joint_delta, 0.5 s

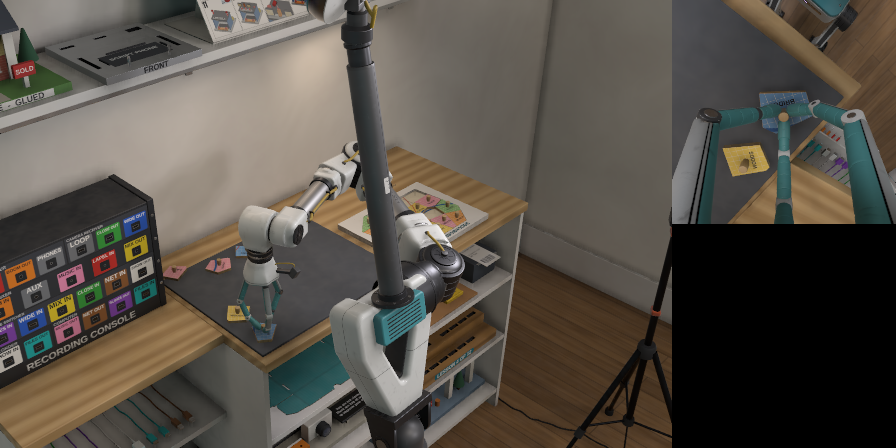R joints 118 22 -85 133 108 -88 16, 406 46 31, 0 0 -100, -7 100 0, 9, tips 0 -11 199, 9 5 199, -10 6 199. Torso joints 196. Base. Camera -839 1088 1332, 59 -61 -53, -72 -69 0

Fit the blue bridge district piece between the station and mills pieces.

R528571530519554477483491t500504498i493496498m507496498 B500500500
